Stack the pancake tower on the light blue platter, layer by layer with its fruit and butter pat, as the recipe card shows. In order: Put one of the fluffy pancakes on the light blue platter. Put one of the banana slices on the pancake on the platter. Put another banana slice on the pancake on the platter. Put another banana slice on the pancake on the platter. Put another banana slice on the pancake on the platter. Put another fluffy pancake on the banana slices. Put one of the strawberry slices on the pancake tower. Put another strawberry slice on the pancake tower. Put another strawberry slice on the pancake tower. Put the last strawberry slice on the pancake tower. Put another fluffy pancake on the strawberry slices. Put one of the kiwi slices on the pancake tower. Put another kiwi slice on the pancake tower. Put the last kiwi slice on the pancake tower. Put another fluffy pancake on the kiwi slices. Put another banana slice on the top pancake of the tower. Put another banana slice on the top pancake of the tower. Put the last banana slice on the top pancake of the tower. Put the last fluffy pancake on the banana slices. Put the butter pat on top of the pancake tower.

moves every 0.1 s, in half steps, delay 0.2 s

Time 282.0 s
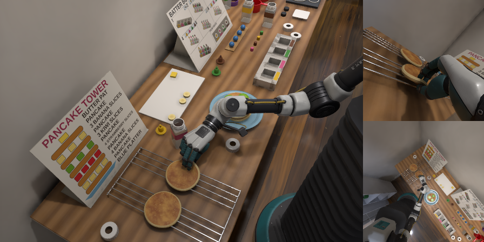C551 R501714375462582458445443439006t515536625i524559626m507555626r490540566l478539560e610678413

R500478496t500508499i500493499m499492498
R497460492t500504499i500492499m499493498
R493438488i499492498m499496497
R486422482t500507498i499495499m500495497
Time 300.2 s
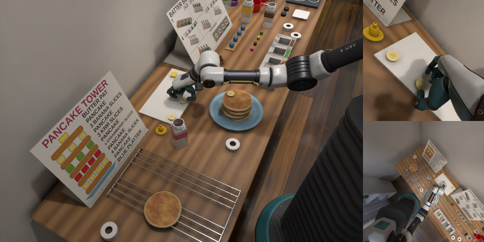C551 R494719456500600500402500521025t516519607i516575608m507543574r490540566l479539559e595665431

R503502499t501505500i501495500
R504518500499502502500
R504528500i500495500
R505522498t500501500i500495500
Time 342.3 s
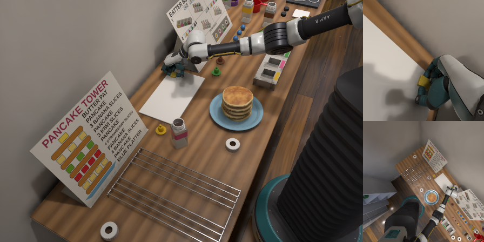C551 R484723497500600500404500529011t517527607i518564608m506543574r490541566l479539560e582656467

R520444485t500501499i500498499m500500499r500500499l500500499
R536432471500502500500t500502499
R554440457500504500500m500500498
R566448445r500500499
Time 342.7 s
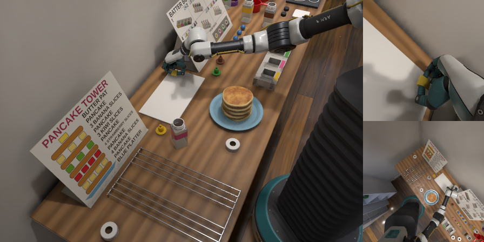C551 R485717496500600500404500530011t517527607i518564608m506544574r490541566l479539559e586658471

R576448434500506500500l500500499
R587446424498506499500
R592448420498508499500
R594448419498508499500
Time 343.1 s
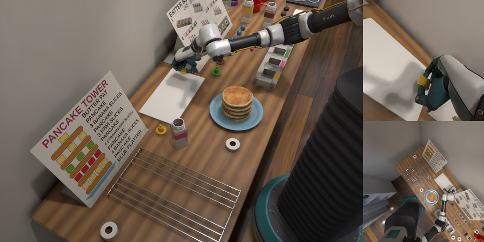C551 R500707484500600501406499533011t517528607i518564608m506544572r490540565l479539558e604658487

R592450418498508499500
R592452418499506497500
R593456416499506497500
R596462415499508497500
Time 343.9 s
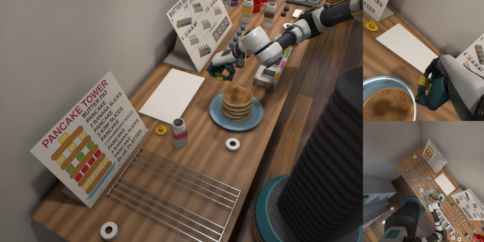C551 R536692454500600500409500542011t517528607i518564608m506544572r490540564l478539558e623665488

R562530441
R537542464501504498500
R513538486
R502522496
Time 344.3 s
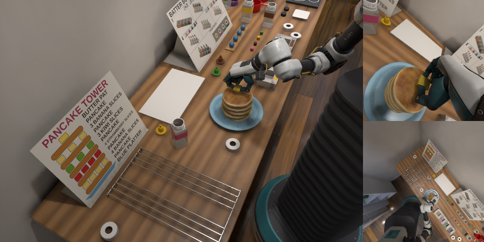C551 R547696444500600500411500545011t517528607i518564608m506544572r490540564l478539558e634680467

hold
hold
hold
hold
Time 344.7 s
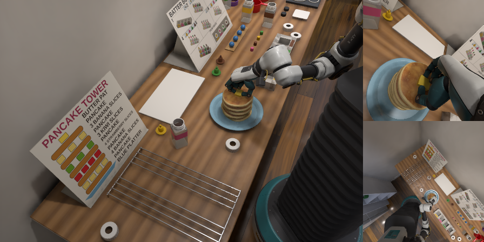C551 R548700443501600500411501545011t517528607i518564608m506544572r490540564l478539558e638681462

hold
R497500496
R495500496
hold
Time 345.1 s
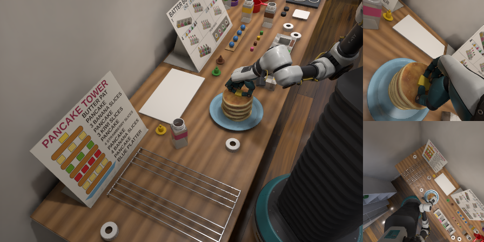C551 R548700443501600500411501545011t517528607i518564608m506544572r490540564l478539558e638682462

hold
hold
Rt500500499i500499499
Rt499496500i499504500m500500501l500500501
Rt498491500i498511499m500500502r500500501
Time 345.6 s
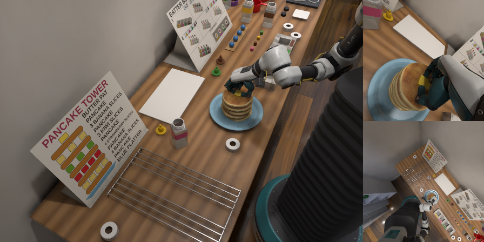C551 R548700443501600500411501545011t517528607i518564608m506544572r490540564l478539558e638682461

Rt498491501i499512499r500500502
Rt499492500i499509499
Rl501500501
hold
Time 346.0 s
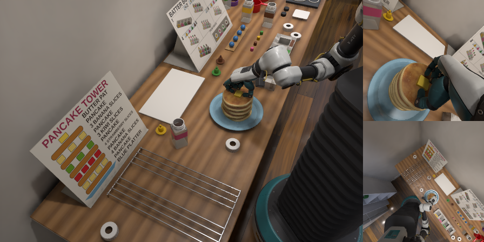C551 R548700443501600500411501545025t516519607i516575608m506544574r491540566l478539559e638682461

hold
R501486498
R501462498
R494438490
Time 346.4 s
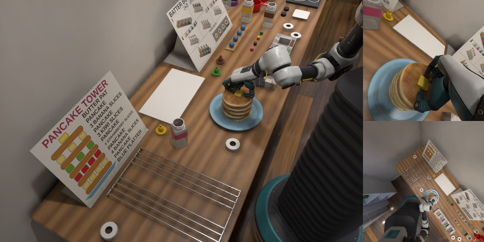C551 R548700443501600500411501545029t516516607i516577607m506544574r490540566l479539560e638682461

R484424477
R469428459
R455438441
R445452429
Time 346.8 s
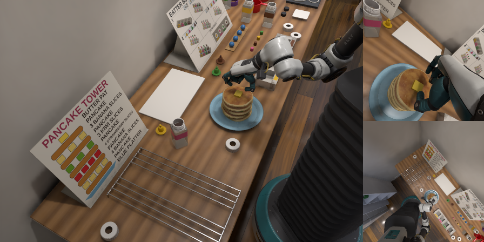C551 R545687440500600500411500545029t516516607i516577607m506544574r490540567l479539560e628683454

R443458424
R443460424
R445460425
R444460427
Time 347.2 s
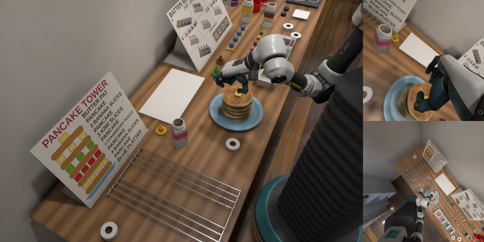C551 R535679426501600500411501545029t516516607i516577607m506544574r490540567l479539560e615683429

R446460428
R444460427
R444458427
R448460428
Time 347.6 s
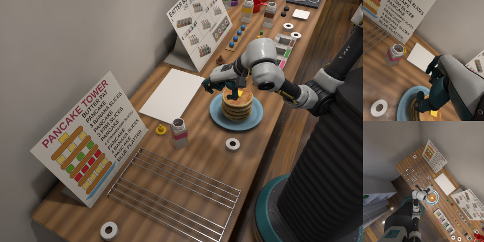C551 R524672413501600500411501546029t516516607i516577607m506544574r490540567l479539560e604676411

R453464436
R466472451
R482482473
hold
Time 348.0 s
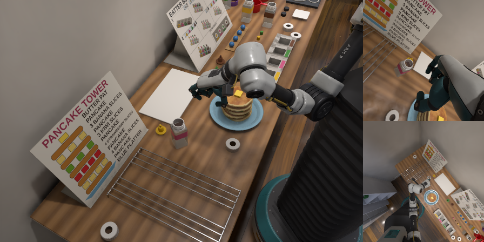C551 R515666400501600500411501546029t516516607i516577607m506544574r490540567l479539560e596667401

R503496499
hold
hold
hold
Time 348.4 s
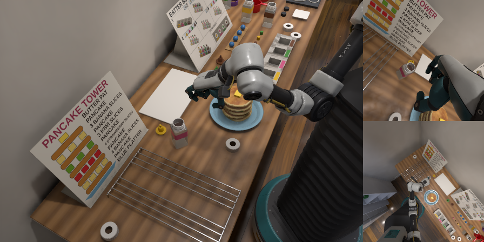C551 R514665399501600500411501546029t516516607i516577607m506544574r490540567l479539560e596666400

hold
R506498501
hold
hold
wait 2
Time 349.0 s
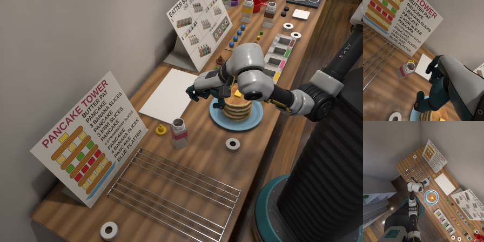C551 R514666400501600500411501546029t516516607i516577607m506544574r490540567l479539560e596667401

hold
hold
hold
hold
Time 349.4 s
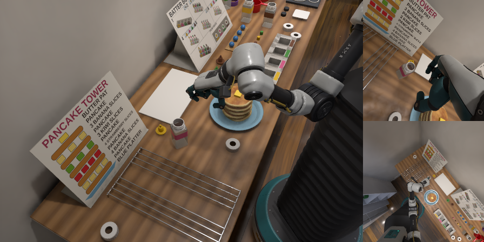C551 R514666400501600500411501546029t516516607i516577607m506544574r490540567l479539560e596667401

hold
hold
hold
hold
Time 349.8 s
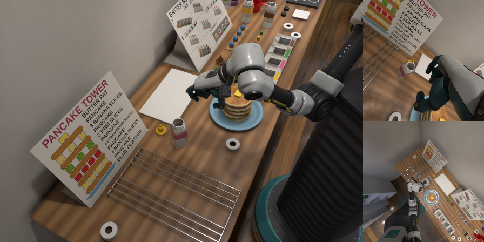C551 R514666400501600500411501546029t516516607i516577607m506544574r490540567l479539560e596667401

done
